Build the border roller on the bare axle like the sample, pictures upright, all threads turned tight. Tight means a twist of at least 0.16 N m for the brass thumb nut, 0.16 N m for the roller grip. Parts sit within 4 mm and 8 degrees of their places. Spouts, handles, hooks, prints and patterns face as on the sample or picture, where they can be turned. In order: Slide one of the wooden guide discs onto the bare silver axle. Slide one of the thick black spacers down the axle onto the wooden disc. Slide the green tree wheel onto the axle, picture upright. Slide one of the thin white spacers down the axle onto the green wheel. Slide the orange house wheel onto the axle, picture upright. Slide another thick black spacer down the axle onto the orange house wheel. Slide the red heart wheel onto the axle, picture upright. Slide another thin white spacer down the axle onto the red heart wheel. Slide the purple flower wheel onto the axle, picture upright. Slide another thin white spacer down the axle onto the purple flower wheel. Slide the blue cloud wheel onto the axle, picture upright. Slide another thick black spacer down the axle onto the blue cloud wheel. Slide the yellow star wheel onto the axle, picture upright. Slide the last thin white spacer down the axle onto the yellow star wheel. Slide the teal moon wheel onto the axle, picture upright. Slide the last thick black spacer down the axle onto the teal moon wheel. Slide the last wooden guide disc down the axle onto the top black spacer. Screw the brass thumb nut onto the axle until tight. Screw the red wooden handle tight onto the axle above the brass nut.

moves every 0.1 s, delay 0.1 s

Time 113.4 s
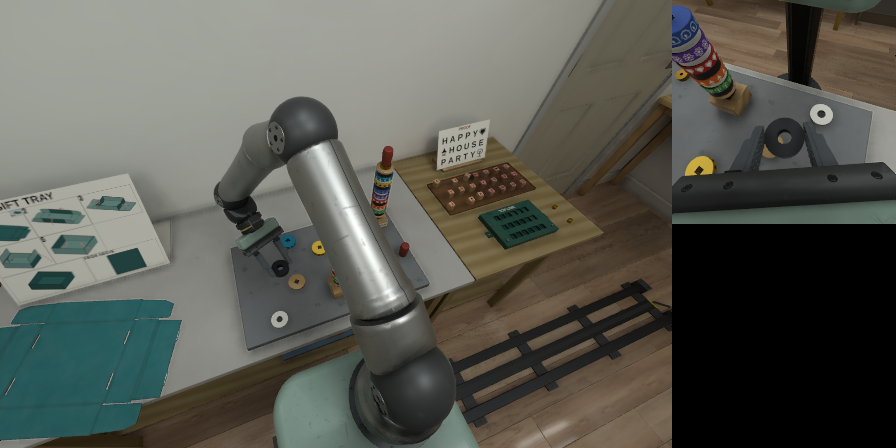C553 R465669341548573450428500430045e488563337 E481552

R523454500499505500500
R524454500500505500500
R523454500500505499500
R523454500499505499500
R526456500499504500500
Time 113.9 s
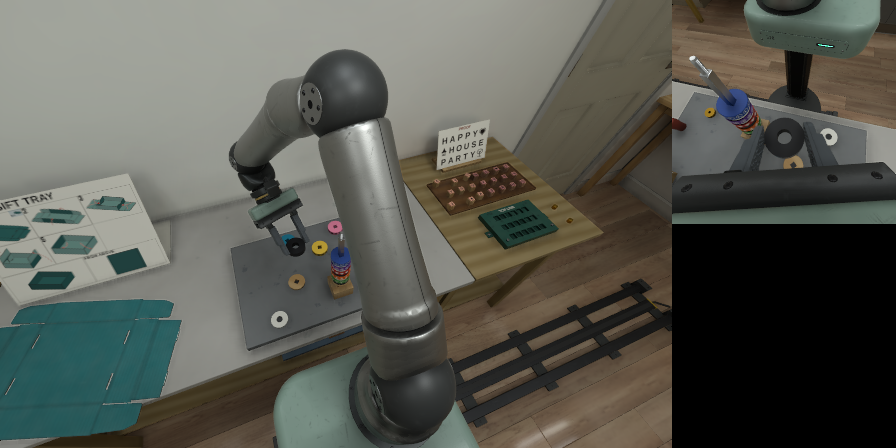C553 R478643341543572446421500438045e502544326 E481552

R531459500500504500500
R537468500500505499500
R542478500499505499500
R537489500499503500500
R527497499500502500500
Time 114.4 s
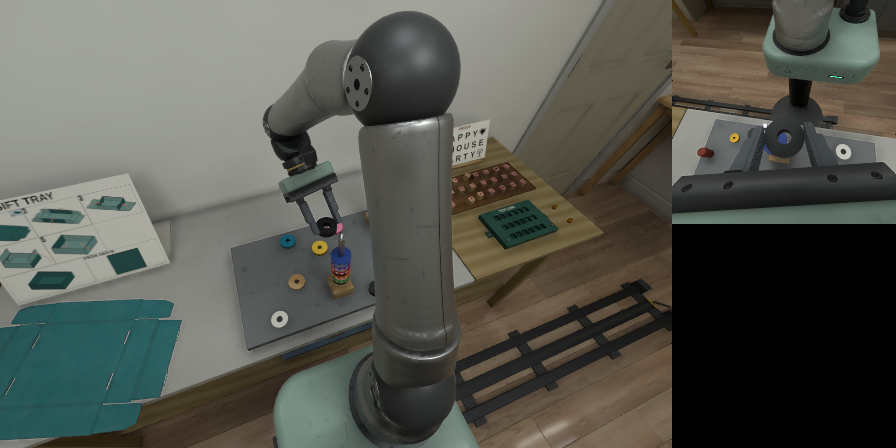C553 R498625341538572441416500446045e514532313 E481552

R514501500
hold
hold
hold
R502503498
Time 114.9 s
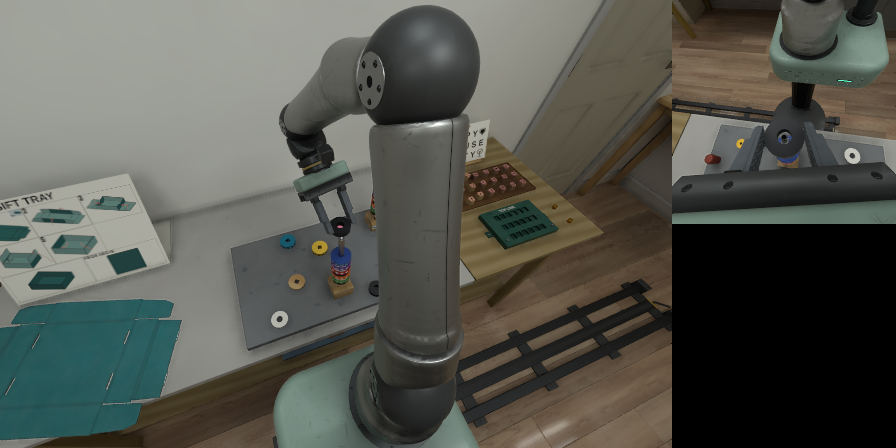C553 R503625341537572441416500446045e517531311 E481552

R503507497
R502511498e503503506
R500514500
R500515501
R500517500
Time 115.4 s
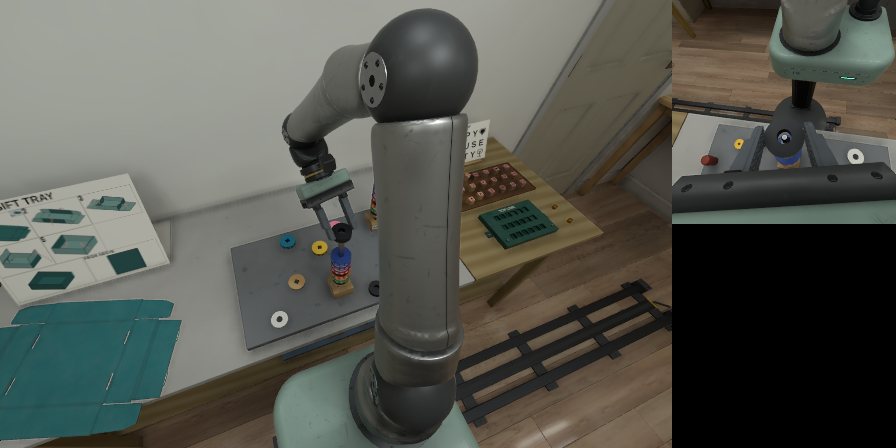C553 R504630340537572441416500446045e518532313 E481552

R500524500
R500530500
R500527500
R500522500
R500521500
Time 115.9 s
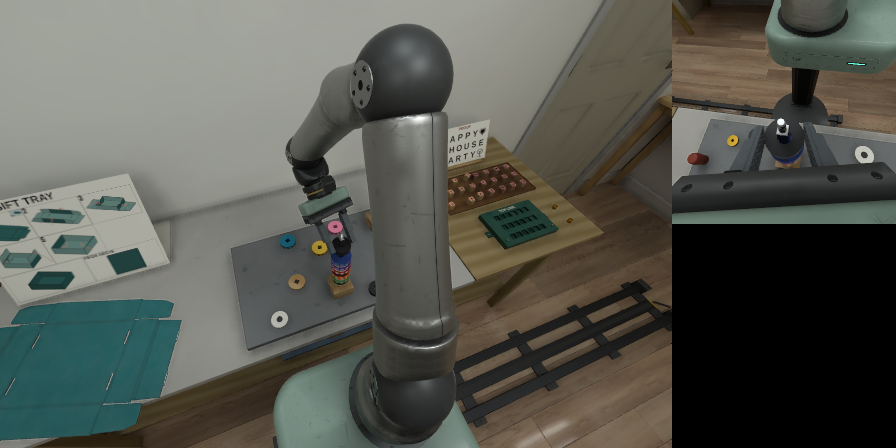C553 R504644340537572441416500446045e516537321 E481552

R500519500
R500512500
R500505500500500500514
hold
hold
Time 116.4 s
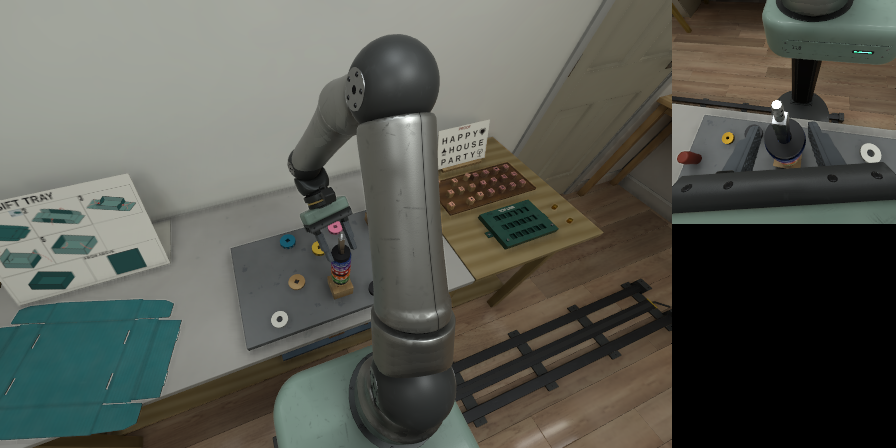C553 R504651340537572441415500447059e515541325 E481552

hold
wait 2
R493500511
R486503524
R481511533500501500500
R480520536500502500505
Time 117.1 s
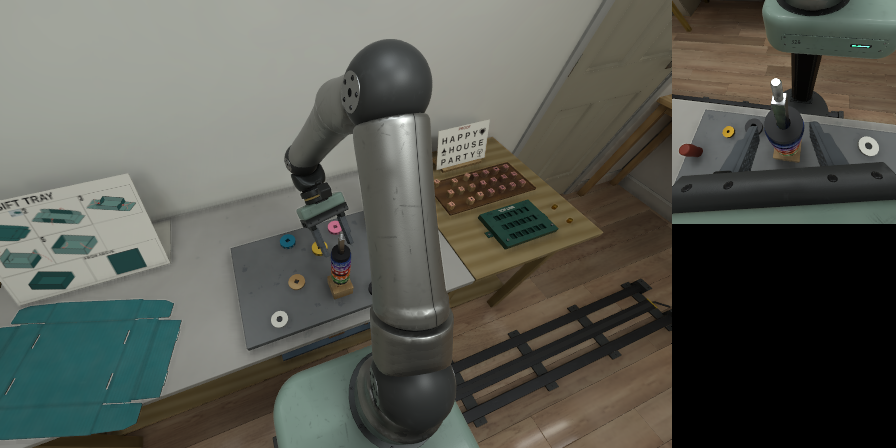C553 R501651346537572441416500446059e514543329 E481552

R483531533500503500500
R487539529501504500500
R489542528501504500500
R489542527500504500500
R488543526500504500500
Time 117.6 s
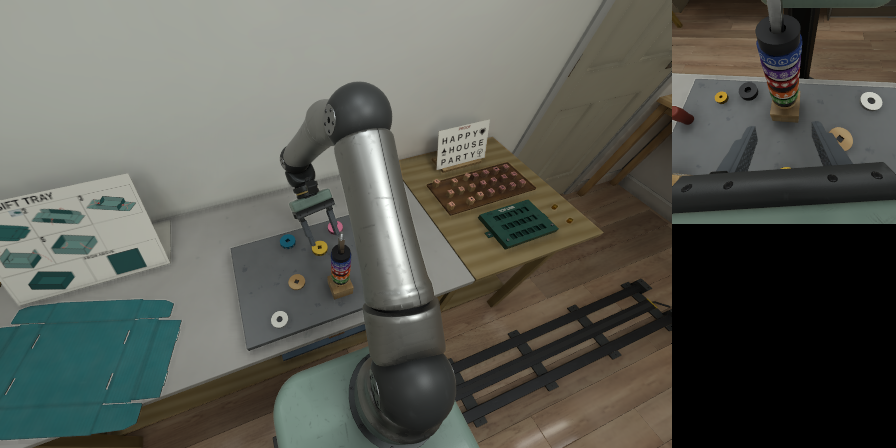C553 R492669364534572439412500452064e507563345 E481552

R489541525501504500500e495546521
R492534521501503500500e498538515
R495524515501502500500e497527509
R497512507e497514504
R499504502e499504501
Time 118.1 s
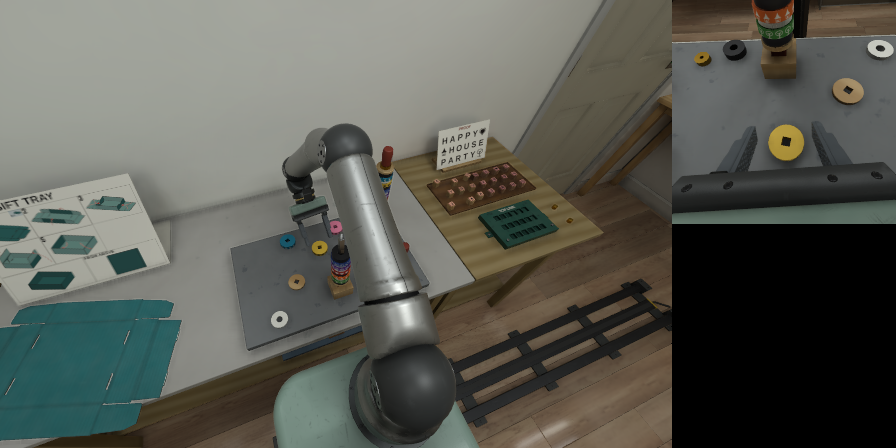C553 R487689376530572437410501457064e504587355 E481552

R500501500500500501500
hold
R500502499
R501510497
R503518495
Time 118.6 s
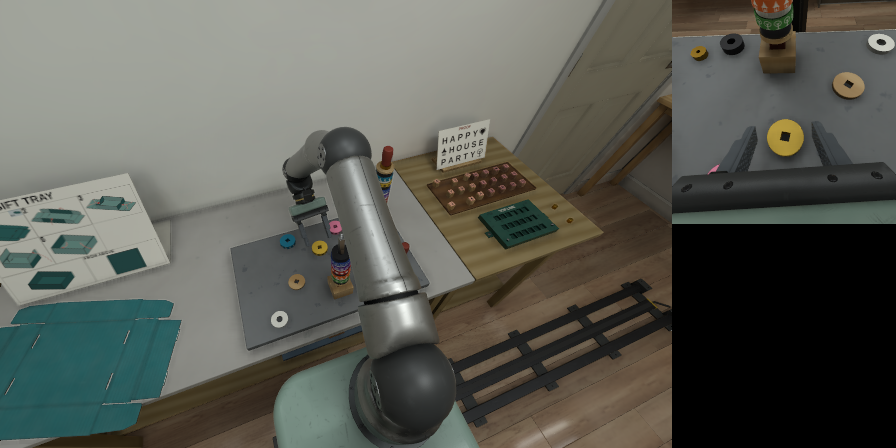C553 R487690376529572437410500457064e504588355 E481552

R503518496
R501513498
R500508499
R500504500
hold
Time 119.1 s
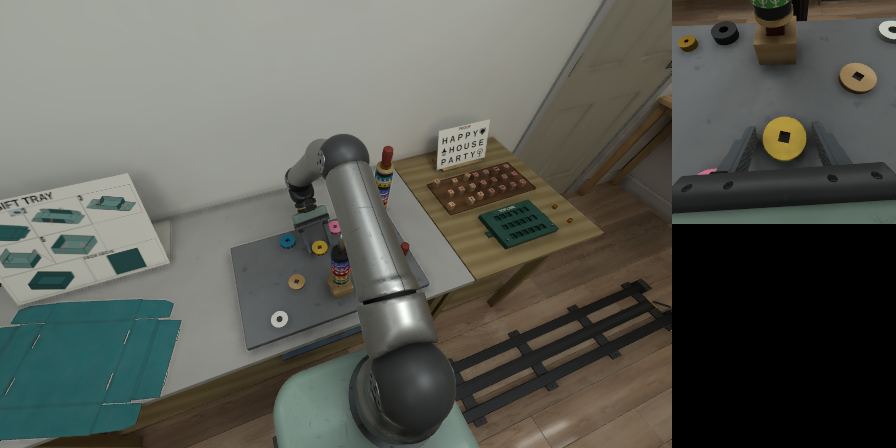C553 R488697374530572437410500457064e504592356 E481552

hold
R500500500500501500476
hold
R500500500500500500500
hold
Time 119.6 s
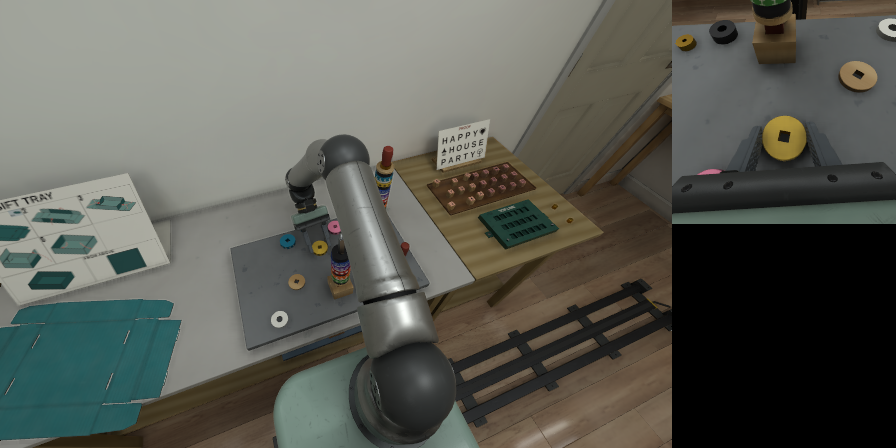C553 R488697374529572437409500458050e504592356 E481552

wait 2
R500489499
R501477498
R502464496500499500500
R503455494500498500500
R505451491500497500500
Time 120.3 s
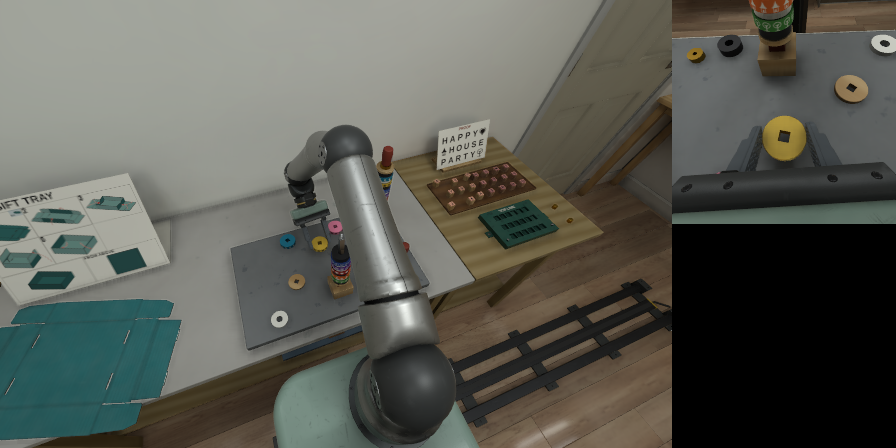C553 R488688373529572437410500457050e505583354 E481552

R506452488499497500500
R506453486499497499500
R507453485500496499500
R507453485500496500500
R507454486499496500500
